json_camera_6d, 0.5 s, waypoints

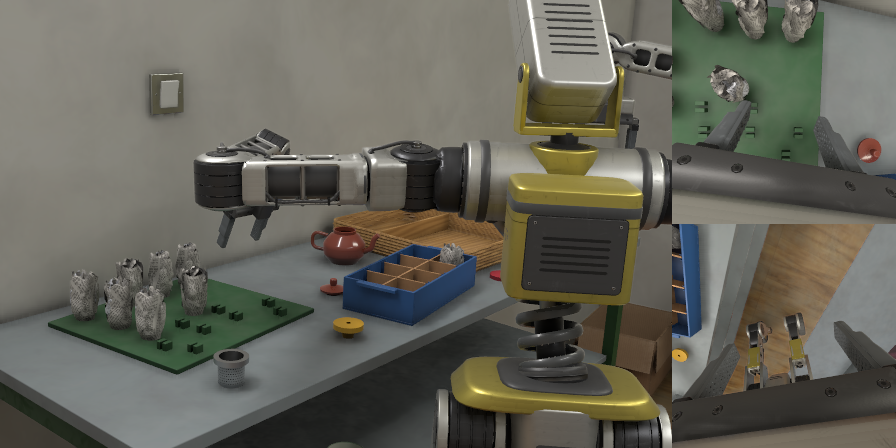R 496 -122 1648, -4 97 25, 100 6 -7, 110. L -191 25 1702, -33 79 52, 71 -16 69, 74. Base. Camera 619, 4 -97 -25
{"right": {"position": [0.496, -0.122, 1.648], "rotation": [0.084, -0.249, 0.965, 0.996, 0.057, -0.072], "gripper": 0.110}, "left": {"position": [-0.191, 0.025, 1.702], "rotation": [-0.625, -0.596, 0.505, 0.708, -0.158, 0.689], "gripper": 0.074}, "base": [0.000, 0.000, 0.000]}

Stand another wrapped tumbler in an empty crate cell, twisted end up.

{"right": {"position": [0.496, -0.122, 1.649], "rotation": [0.084, -0.249, 0.965, 0.996, 0.056, -0.072], "gripper": 0.110}, "left": {"position": [-0.273, 0.046, 1.668], "rotation": [-0.738, -0.564, 0.371, 0.552, -0.189, 0.812], "gripper": 0.074}, "base": [0.000, 0.000, 0.000]}
